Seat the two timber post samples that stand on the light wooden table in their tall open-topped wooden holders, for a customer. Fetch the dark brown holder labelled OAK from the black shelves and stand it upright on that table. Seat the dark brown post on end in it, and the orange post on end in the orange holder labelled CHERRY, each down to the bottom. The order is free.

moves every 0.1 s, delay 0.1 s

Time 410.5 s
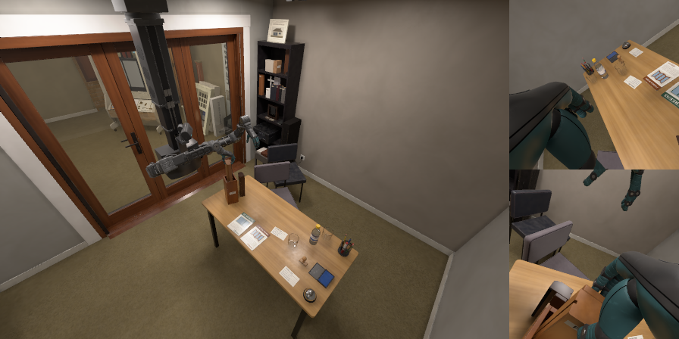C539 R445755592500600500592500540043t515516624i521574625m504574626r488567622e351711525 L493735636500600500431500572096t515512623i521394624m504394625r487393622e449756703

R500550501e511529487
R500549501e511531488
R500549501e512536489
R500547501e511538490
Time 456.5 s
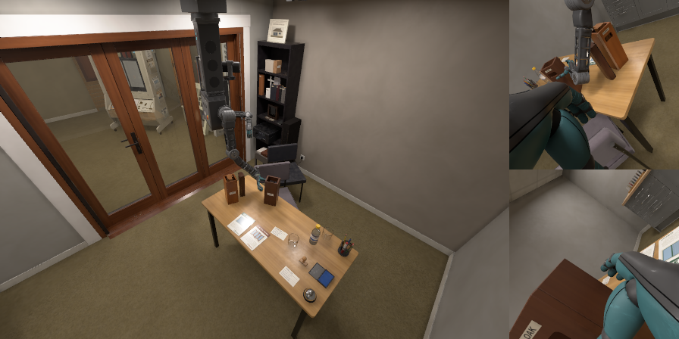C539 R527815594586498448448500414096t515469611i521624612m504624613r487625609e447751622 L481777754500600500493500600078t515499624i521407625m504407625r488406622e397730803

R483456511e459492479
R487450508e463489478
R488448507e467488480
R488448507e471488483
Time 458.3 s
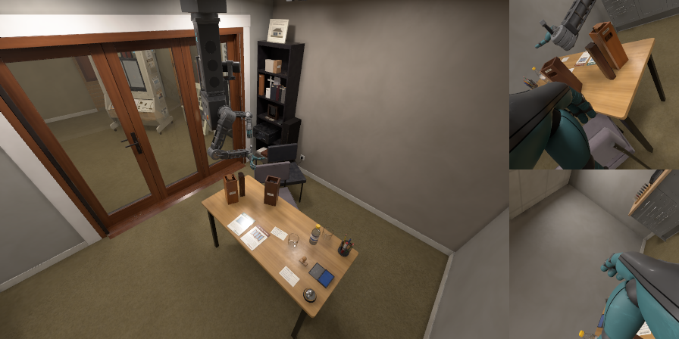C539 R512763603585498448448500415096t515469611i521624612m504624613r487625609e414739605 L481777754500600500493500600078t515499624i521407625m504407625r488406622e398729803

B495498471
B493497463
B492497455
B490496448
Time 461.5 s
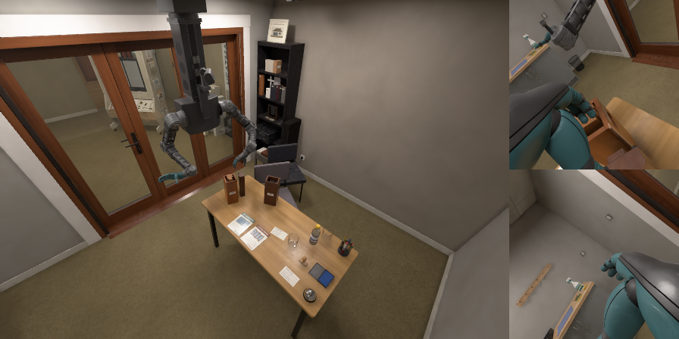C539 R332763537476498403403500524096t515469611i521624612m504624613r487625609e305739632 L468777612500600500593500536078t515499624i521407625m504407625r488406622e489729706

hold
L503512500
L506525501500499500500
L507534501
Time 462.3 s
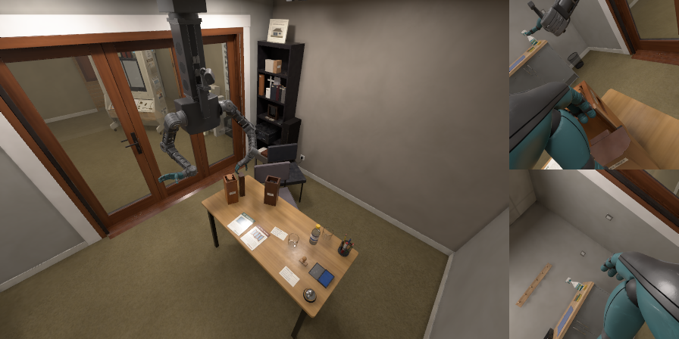C539 R332763537476498403403500524096t515469611i521624612m504624613r487625609e305739632 L471794612500600500593500537078t515499624i521407625m504407625r488406622e486732705

L501521500
L500520500
L500518500
L500511500
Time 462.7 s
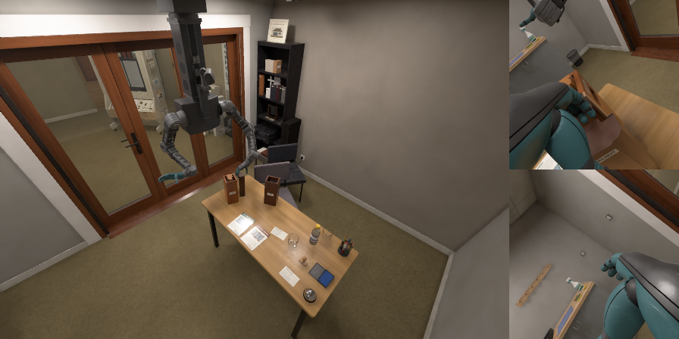C539 R332763537476498403403500524096t515469611i521624612m504624613r487625609e305739632 L472802612500600500593500538078t515499624i521407625m504407625r488406622e484734704

L500504500
hold
hold
Lt500494500i500506500m500505500r500505500
hold
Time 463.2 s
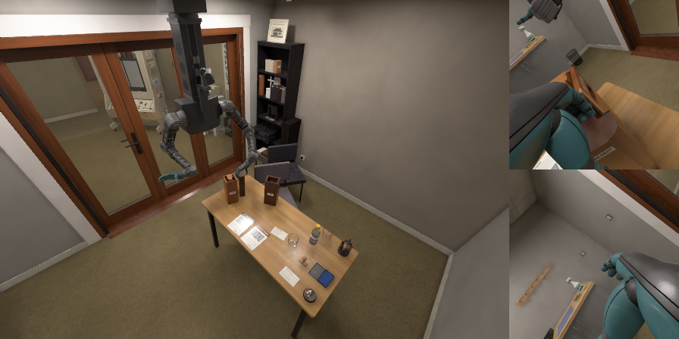C539 R332763537476498403403500524096t515469611i521624612m504624613r487625609e305739632 L471804612500600500593500537077t515499624i521407625m504407625r488406622e483735703

Lt500494500i500506500m500505500r500505500
Lt500494500i500506500m500505500r500505500
Lt500495500i500501500m500505500r500505500
Lt500495500m500505500r500505500
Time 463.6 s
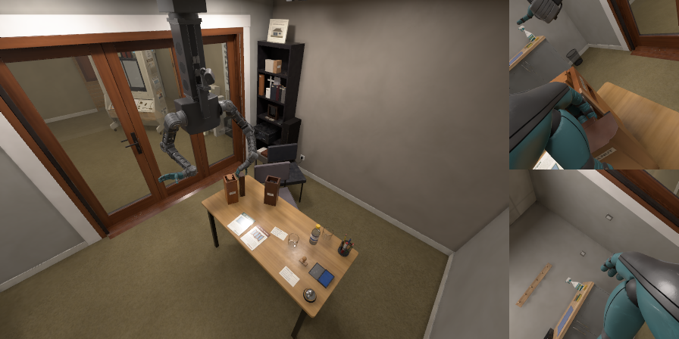C539 R332763537476498403403500524096t515469611i521624612m504624613r487625609e305739632 L471804612500600500593500538062t515491624i521415625m504414626r488413622e483735703

Lt500495500m500505500r500505500
Lt500496500m500500499r500505500
Lt500496500r500505500
Lt500496500m500498500r500505500
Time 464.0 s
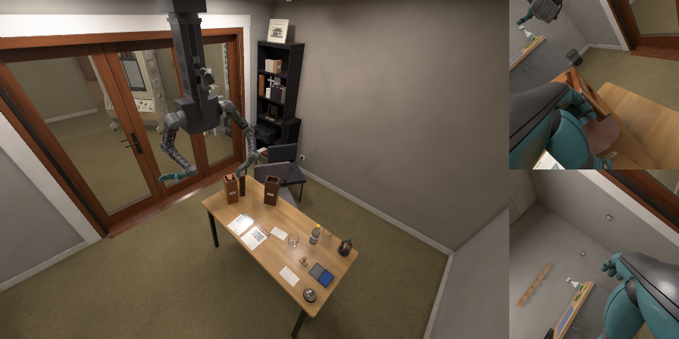C539 R332763537476498403403500524096t515469611i521624612m504624613r487625609e305739632 L471804612500600500593500537056t515486624i521413625m504417625r488419622e483735703

Lt500496500r500499500
hold
Lt500493499i500506500m500503500r500501500
Lt502476494i500517499m500509498r500504499
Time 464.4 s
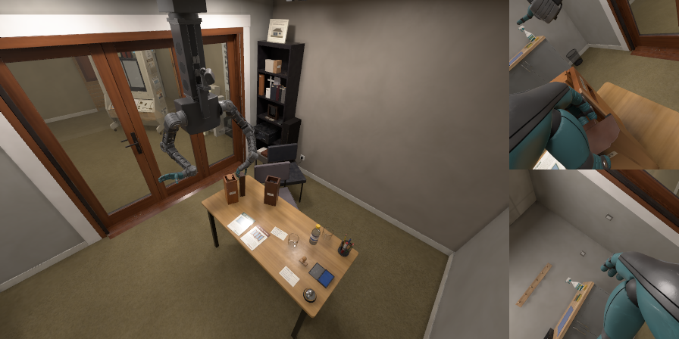C539 R332763537476498403403500524096t515469611i521624612m504624613r487625609e305739632 L472804612500600500593500537052t515482624i521413625m504416625r488418622e483735703

Lt504461486i499526496m500514497r500506499
Lt504459484i499525496m500513497r500507499
Lt503458483i499527495m500515497r501507499
Li500527494m501516497
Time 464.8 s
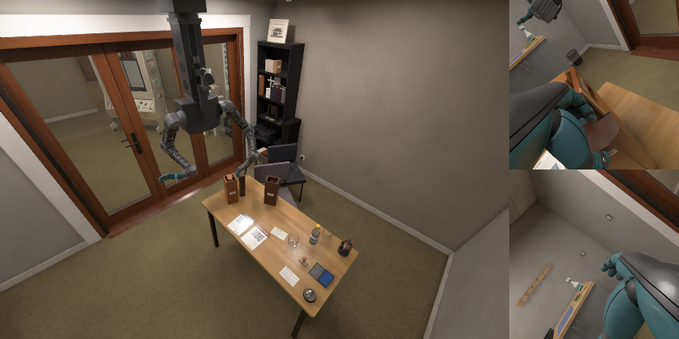C539 R332763537476498403403500524096t515469611i521624612m504624613r487625609e305739632 L472804612500600500593500537044t516477624i520419625m504419625r487419622e483735703

Lr501507499
Lt503458482m501515497
hold
L500498500
L502484500
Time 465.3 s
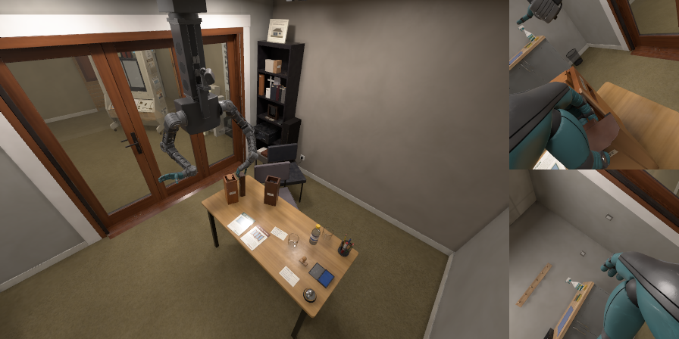C539 R332763537476498403403500524096t515469611i521624612m504624613r487625609e305739632 L472804612501600500593499537043t516478624i521420625m504420625r488420621e483735703

L505467500500499501500
L514452496499496501500
L521447493500494500500
L526446490500492500500
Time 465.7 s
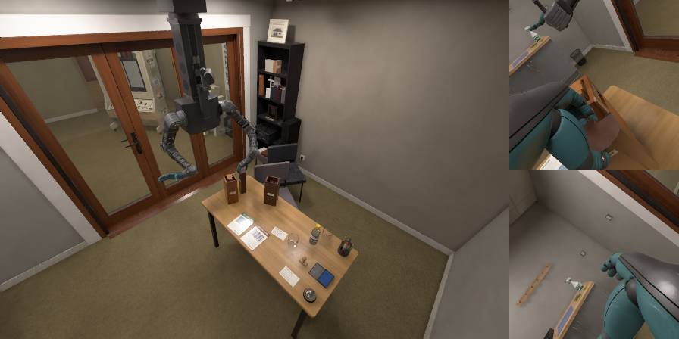C539 R332763537476498403403500524096t515469611i521624612m504624613r487625609e305739632 L475791612500600500591500541044t516478624i521420625m504420625r488420621e486732705

L528447488500491500500
L528450488500491500500
L528450488501491500500
L529450488501490500500
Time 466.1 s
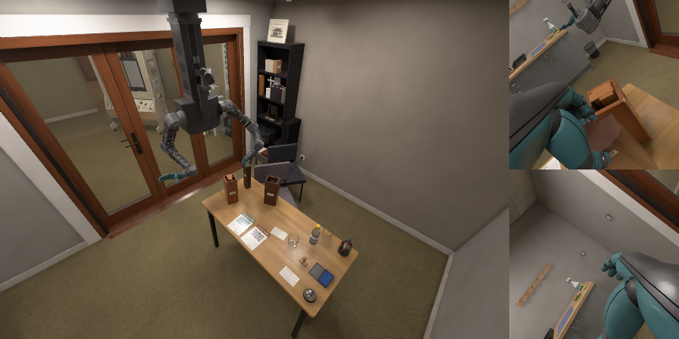C539 R332763537476498403403500524096t515469611i521624612m504624613r487625609e305739632 L486770607501600500586499552044t516478624i521420625m504420625r488420621e492726705

L530450489500490500500
L529450489500491500500
L528450489500491500500
L529449488500490500500
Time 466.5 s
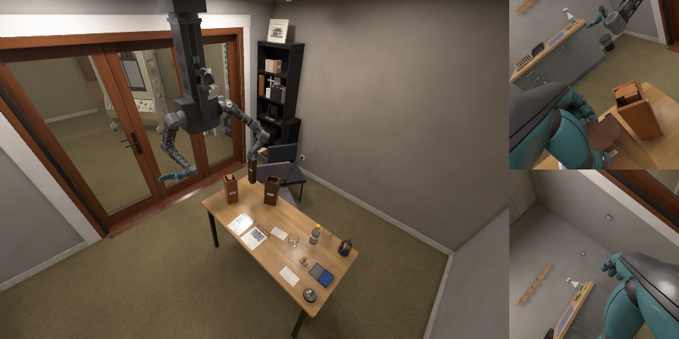C539 R332763537476498403403499524096t515469611i521624612m504624613r487625609e305739632 L498750603501600501578499563044t516478624i521420625m504420625r488420621e498721700

L529450488500490500500t502457481
L533453486500489500500
L537459485500488500500
L544469483500486499500
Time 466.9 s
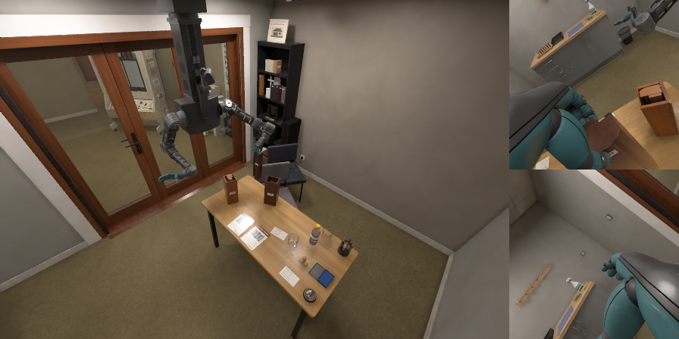C539 R332763537476498403403499524096t515469611i521624612m504624613r487625609e305739632 L511731598500600501567499574043t516478624i521420625m504420625r488420621e503714694

L549480481500484499500
L552491479500483499500
L552498480500483499500
L543504483500486499500
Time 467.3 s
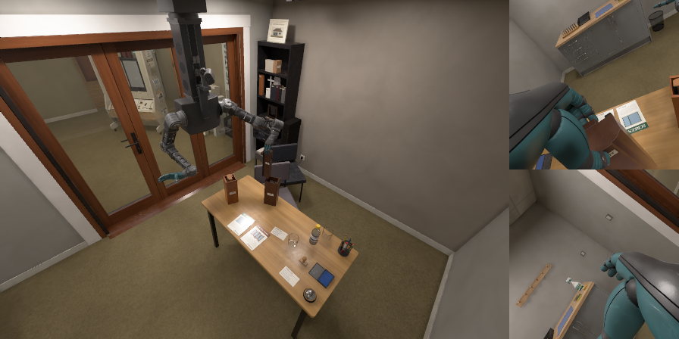C539 R332763537476498403403499524096t515469611i521624612m504624613r487625609e305739632 L531724591500600501549499587043t516478624i521420625m504420625r488420621e507707684

L531506488500490499500
L516505494500494499500
L506501498
hold
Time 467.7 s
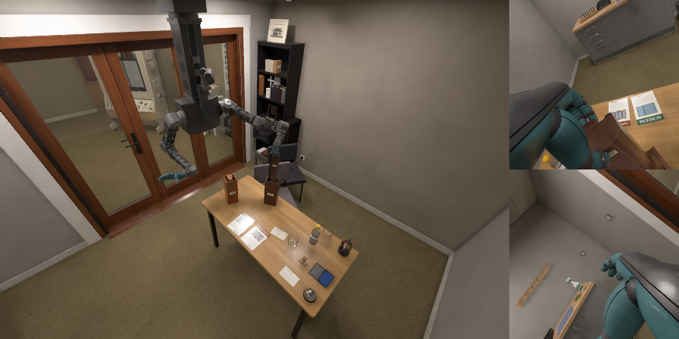C539 R332763537476498403403500524096t515469611i521624612m504624613r487625609e305739632 L542726587500600502537498593043t516478624i521420625m504420625r488420621e507704678

hold
L501506502499499500500t501457481
L501515504499497500500
L501524504
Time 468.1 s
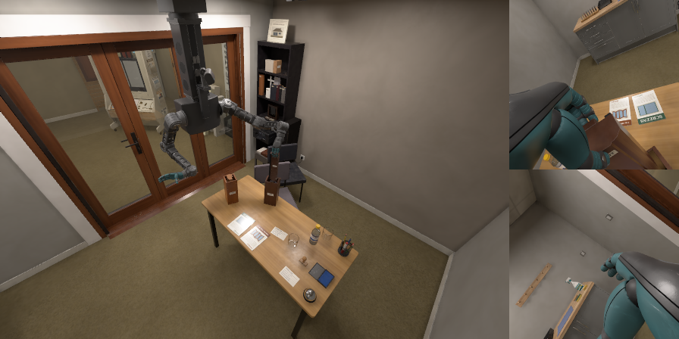C539 R332763537476498403403500524096t515469611i521624612m504624613r487625609e305739632 L542728587501600501536499593043t515478624i521420625m504420625r488420621e507705679

L501528502
L500535500
L500543499
L500550499
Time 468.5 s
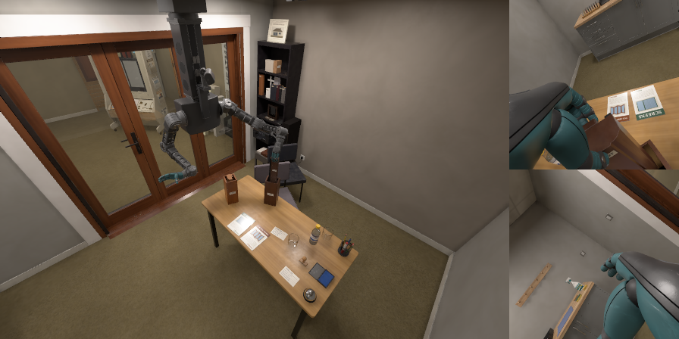C539 R332763537476498403403500524096t515469611i521624612m504624613r487625609e305739632 L542742588501600501534499594043t515478624i521420625m504420625r488420621e505710682

L500553500
L500554500
L501554500
L501554499
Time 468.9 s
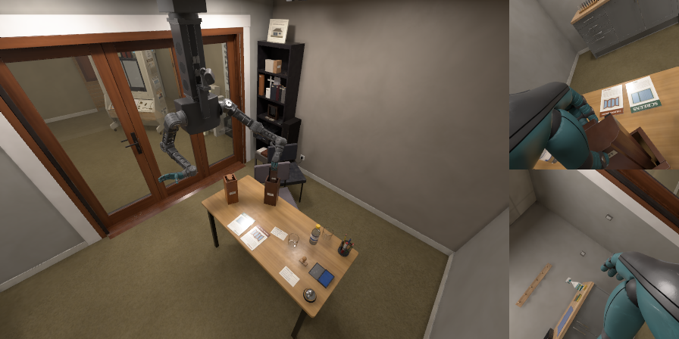C539 R332763537476498403403499524096t515469611i521624612m504624613r487625609e305739632 L542765588500600501535499594043t515478624i521420625m504420625r488420621e501716681

L501553500
L500545499
L500536499
L501526499
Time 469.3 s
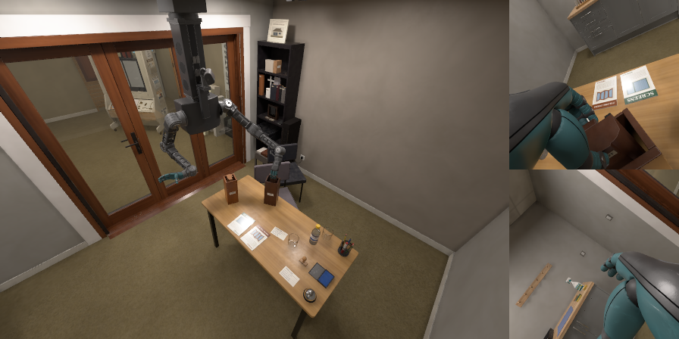C539 R332763537476498403403499524096t515469611i521624612m504624613r487625609e305739632 L542786588500600501535499594043t515478624i521420625m504420625r488420621e496720675

L501519500
L501509500
hold
hold
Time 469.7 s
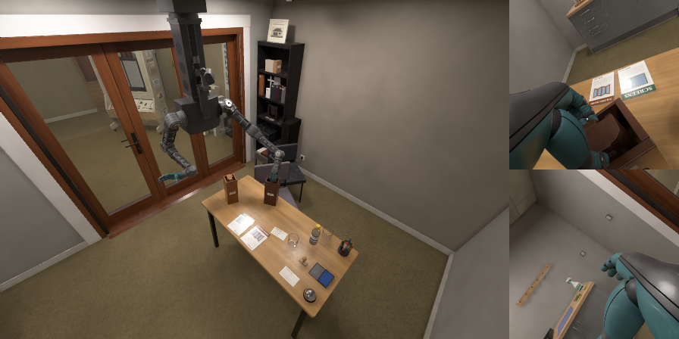C539 R332763537476498403403500524096t515469611i521624612m504624613r487625609e305739632 L542794588500600501535499594043t515478624i521420625m504420625r488420621e494721671

hold
hold
L502498500
L503497500
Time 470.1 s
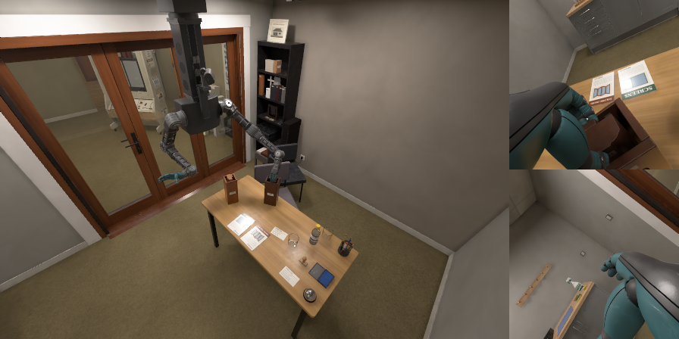C539 R332763537476498403403499524096t515469611i521624612m504624613r487625609e305739632 L542794588500600501535499594043t515478624i521420625m504420625r488420621e494721671

hold
hold
hold
L500500500t502467488i500520496m500511497r500505500
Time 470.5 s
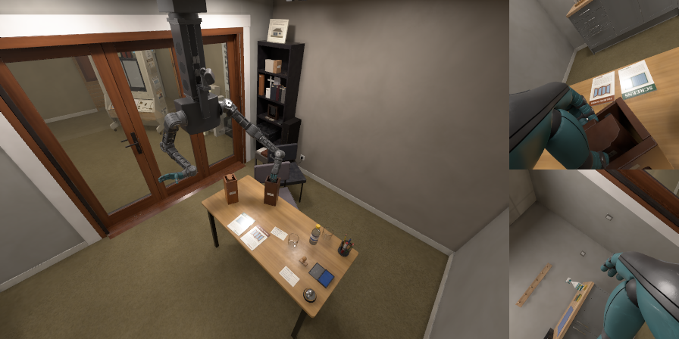C539 R332763537476498403403499524096t515469611i521624612m504624613r487625609e305739632 L542793588500600501535499594043t515478624i521420625m504420625r488420621e494721671

Lt500488497i500507499m500504499r500502500
Lt500501500i500499500m500499500r500499500
L501498500t500503500i500497500m500497500r500497500
Lt500504500i500495500m500495500r500495500
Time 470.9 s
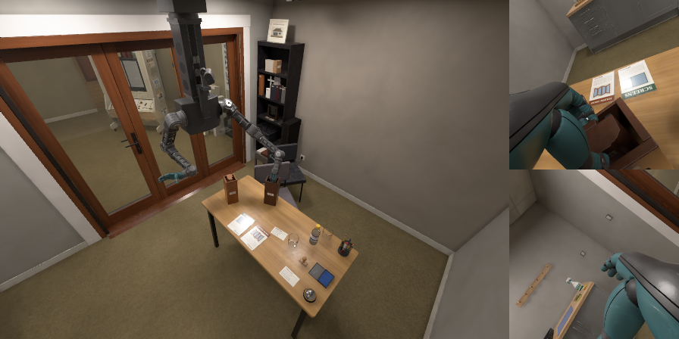C539 R332763537476498403403500524096t515469611i521624612m504624613r487625609e305739632 L542794588500600501535499594047t515480624i521418625m504418625r487419622e494721670

Lt500516500i500492500m500492500r500492500
Lt500512500i500497500m500497500r500497500
Li500501500m500501500r500501500
Lt500501500r500502500
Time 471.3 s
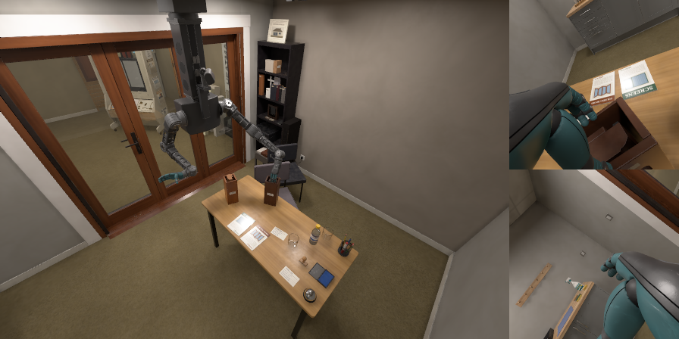C539 R332763537476498403403500524096t515469611i521624612m504624613r487625609e305739632 L542793588500600501535499594064t515492624i521412625m504412625r487412622e494721671

hold
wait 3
L499500500
L499501500
hold
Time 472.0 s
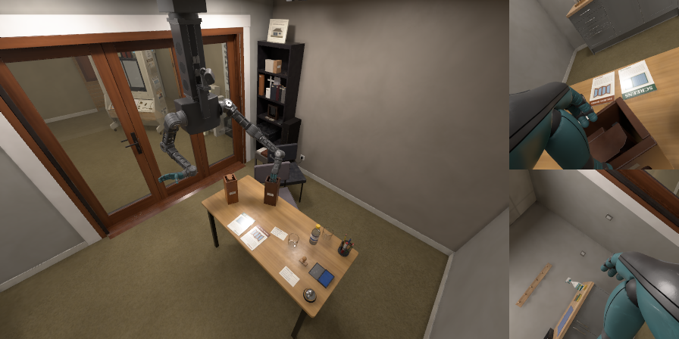C539 R332763537476498403403500524096t515469611i521624612m504624613r487625609e305739632 L542793588500600501535499594062t515492624i521415625m504415625r487414622e494721671

hold
hold
L500487500
L499473500
L498463503e510497523
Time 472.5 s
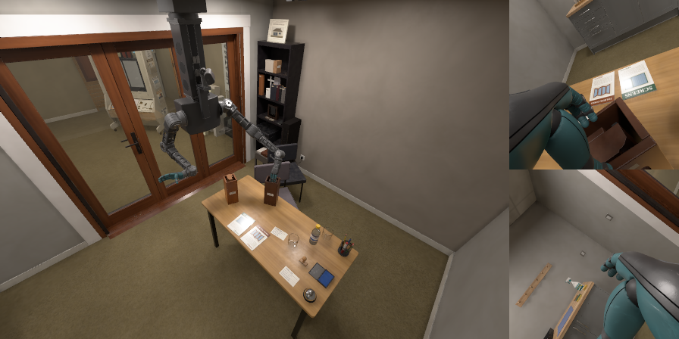C539 R332763537476498403403500524096t515469611i521624612m504624613r487625609e305739632 L542792588500600501535499594062t515492624i521415625m504415625r487414622e495721672

L494460506
L489457511
L486456513
L486456515
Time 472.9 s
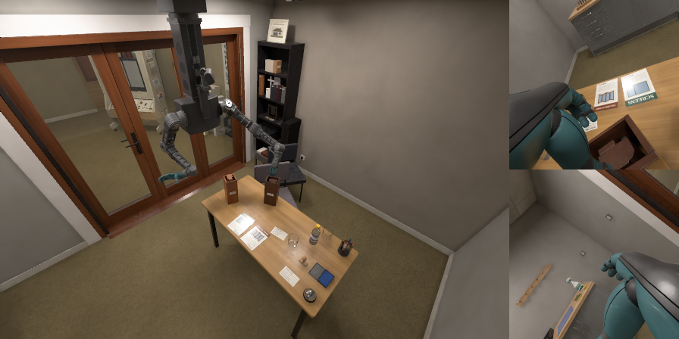C539 R332763537476498403403500524096t515469611i521624612m504624613r487625609e305739632 L540775590501600501535499594062t515492624i521415625m504415625r487414622e498720683

L486458514
L489464511
L491474509
L495486505
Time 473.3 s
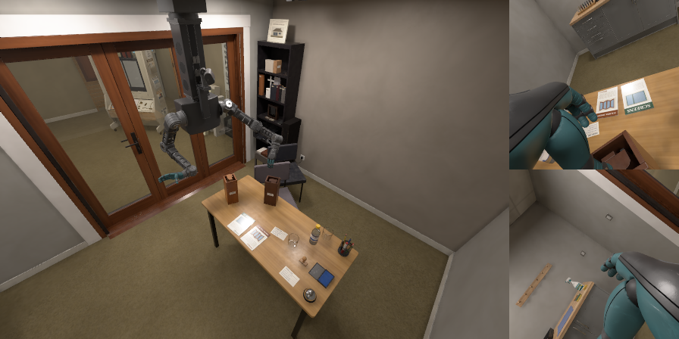C539 R332763537476498403403500524096t515469611i521624612m504624613r487625609e305739632 L535759596502600501534499594062t515492624i521415625m504415625r487414622e500718693

L498495502
hold
L500500499
hold
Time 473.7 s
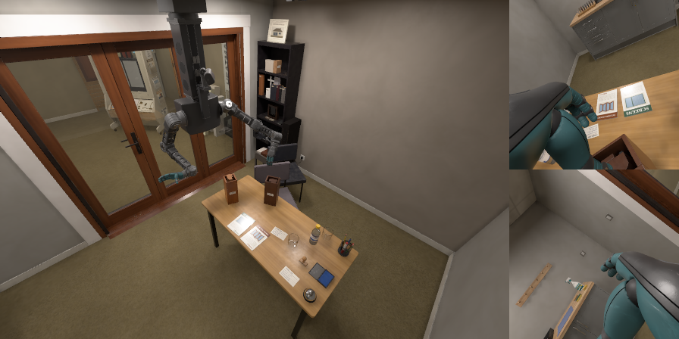C539 R332763537476498403403500524096t515469611i521624612m504624613r487625609e305739632 L533755597501600501534499594062t515492624i521415625m504415625r487414622e501717695

hold
hold
hold
hold
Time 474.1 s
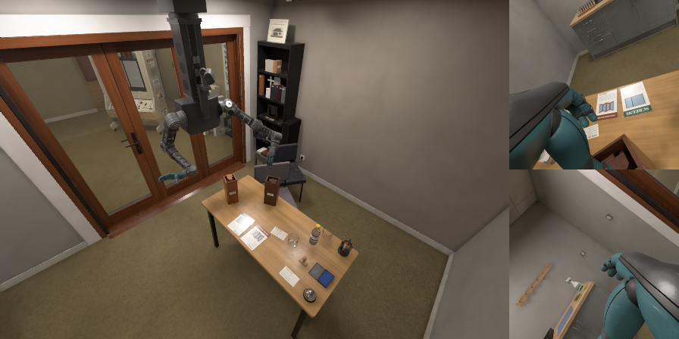C539 R332763537476498403403500524096t515469611i521624612m504624613r487625609e305739632 L533755597501600501535499594062t515492624i521415625m504415625r487414622e501717695

hold
hold
hold
hold
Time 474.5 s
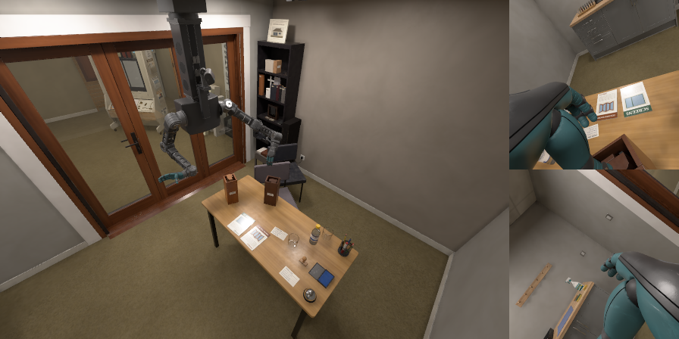C539 R332763537476498403403500524096t515469611i521624612m504624613r487625609e305739632 L533755597501600501535499594062t515492624i521415625m504415625r487414622e501717695

done
